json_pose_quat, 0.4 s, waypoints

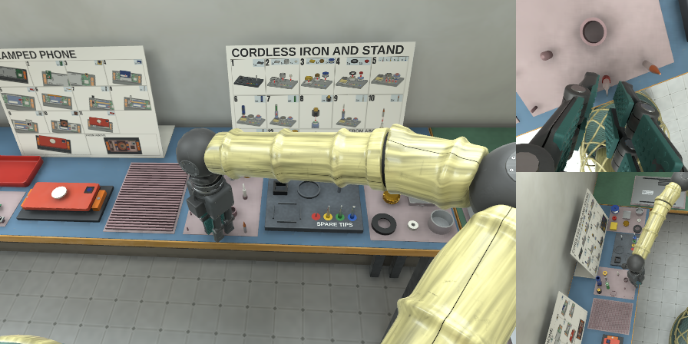R 525 145 41, -1 1 -100, -23 -97 0, 19. Camera 181 -227 755, 54 39 -74, 52 -85 -7
{"arm": {"position": [0.525, 0.145, 0.041], "rotation": [0.003, -0.993, 0.115, 0.005], "gripper": 0.019}}

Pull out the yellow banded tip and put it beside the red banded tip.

{"arm": {"position": [0.550, 0.114, 0.109], "rotation": [0.004, -0.976, 0.220, 0.004]}}
